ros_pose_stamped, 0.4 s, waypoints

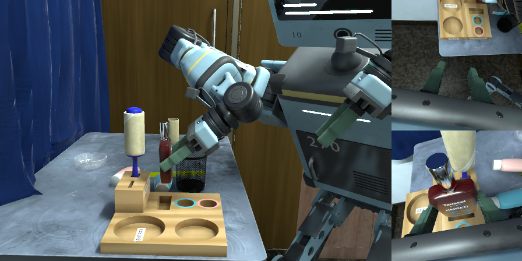R 556 -202 125, 56 -54 -63, -70 -72 0, 68. L 455 106 226, 30 -51 -80, -86 -51 0, 42. Base. Camera 1033 373 373, -68 -69 -24, -72 69 3
right_pose: {position: {x: 0.5561, y: -0.2022, z: 0.1254}, orientation: {x: 0.837, y: -0.338, z: 0.398, w: 0.163}}
right_gripper: {position: 0.0677}
left_pose: {position: {x: 0.4552, y: 0.1057, z: 0.2265}, orientation: {x: 0.825, y: -0.471, z: 0.272, w: 0.155}}
left_gripper: {position: 0.0416}
base: {forward: 0.0000, left: 0.0000, turn_left: 0.000}

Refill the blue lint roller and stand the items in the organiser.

right_pose: {position: {x: 0.5621, y: -0.1983, z: 0.0930}, orientation: {x: 0.825, y: -0.337, z: 0.420, w: 0.173}}
right_gripper: {position: 0.0649}
left_pose: {position: {x: 0.4549, y: 0.1055, z: 0.2268}, orientation: {x: 0.824, y: -0.472, z: 0.272, w: 0.155}}
